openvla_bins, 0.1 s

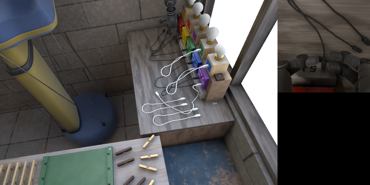R 246 -412 1328, 20 56 81, -10 -81 58, 21, tips 0 -22 158, 15 20 160, -15 21 160. Camera 1683, -10 -58 -81

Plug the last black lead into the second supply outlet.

120 121 125 127 120 118 34 128 128 128 128 128 128 128 128 128
